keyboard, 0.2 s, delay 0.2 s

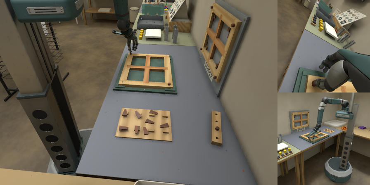R -42 511 1159, -1 100 0, 55 0 83, 28, tips 14 25 124, 24 69 126, 6 68 125. Base. Camera 1366, 1 62 79, 100 -1 0

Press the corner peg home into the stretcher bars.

> r7 w1 x7 thumb 0 3 0 index 0 -5 0 middle 0 -4 0
